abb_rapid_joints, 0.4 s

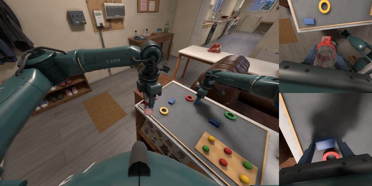R joints 88 44 -114 55 -76 69 -39, 565 -413 865, -1 0 -100, -73 68 0, 65. L joints 96 10 -86 95 -83 93 17, 398 -40 1041, -1 -3 -100, -93 -37 2, 46. Torso joints 416. Base. Camera 113 0 1350, 74 0 -67, 0 -100 0
T_ROB_R: MoveAbsJ [88.4,44.3,-114.0,54.6,-76.0,69.4,-39.1], vmax, fine, tool0;
T_ROB_R: g_MoveTo 65.4;
T_ROB_L: MoveAbsJ [95.5,9.9,-85.7,95.2,-83.5,93.1,17.3], vmax, fine, tool0;
T_ROB_L: g_MoveTo 46.4;
Set_torso [415.6];
Set_base [0.0,0.0,0.0];

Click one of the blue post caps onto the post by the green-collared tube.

T_ROB_R: g_MoveTo 22.0;
T_ROB_L: g_MoveTo 36.7;
